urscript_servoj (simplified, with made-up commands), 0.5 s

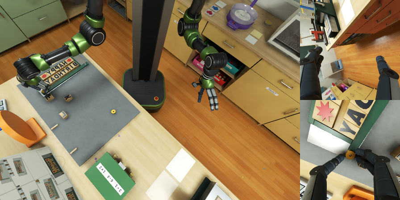R joints 50 14 78 -30 -68 -126, 373 -643 47, 0 4 -100, 15 99 4, 28, tips 0 -23 146, 12 22 147, -12 22 147. L joints 10 -12 124 0 -100 -1, 495 294 176, 77 14 -62, -61 -9 -78, 126, tips 0 75 145, 12 -74 147, -12 -74 147. Torso joints 691. Base. Camera 793 -92 869, -41 10 -91, 2 99 10
right: servoj([0.8719, 0.2414, 1.3696, -0.5251, -1.1906, -2.1956])
right: rq_move(199)
right: set_thumb([0.000, -0.023, 0.146])
right: set_index([0.012, 0.022, 0.147])
right: set_middle([-0.012, 0.022, 0.147])
left: servoj([0.1764, -0.2153, 2.1667, -0.0072, -1.7461, -0.0134])
left: rq_move(0)
left: set_thumb([0.000, 0.075, 0.145])
left: set_index([0.012, -0.074, 0.147])
left: set_middle([-0.012, -0.074, 0.147])
set_torso([0.691])
set_base([0.000, 0.000, 0.0000])

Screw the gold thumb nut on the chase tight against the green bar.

right: servoj([0.9171, 0.1946, 1.4043, -0.2940, -0.9882, -2.6494])
right: rq_move(200)
set_base([0.000, 0.000, -0.0004])
